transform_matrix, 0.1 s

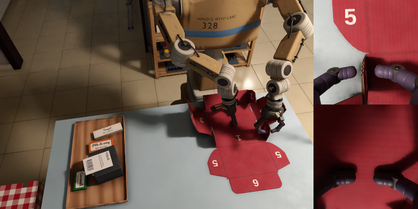R 436 -9 -3, 1 24 -97, -100 0 -1, 22, tips 0 -21 125, 0 18 126. L 569 104 40, 32 -7 -94, -2 -100 7, 24, tips 0 20 130, 0 -20 130. Base. Camera 1178 -392 1054, -65 2 -76, 11 99 -7
right matrix: 0.006 -1.000 0.009 0.436 -0.971 -0.004 0.241 -0.009 -0.241 -0.011 -0.971 -0.003; gripper: 0.022; thumb: 0.000 -0.021 0.125; index: 0.000 0.018 0.126
left matrix: 0.947 -0.024 0.321 0.569 -0.001 -0.998 -0.070 0.104 0.322 0.066 -0.944 0.040; gripper: 0.024; thumb: 0.000 0.020 0.130; index: 0.000 -0.020 0.130
base: 0.000 0.000 0.000

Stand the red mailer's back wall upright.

right matrix: 0.007 -1.000 -0.001 0.433 -0.971 -0.007 0.240 -0.011 -0.240 0.000 -0.971 -0.012; gripper: 0.035; thumb: 0.000 -0.026 0.130; index: 0.000 0.025 0.130
left matrix: 0.945 -0.025 0.325 0.570 -0.001 -0.997 -0.071 0.103 0.326 0.067 -0.943 0.035; thumb: 0.000 0.021 0.129; index: 0.000 -0.021 0.130
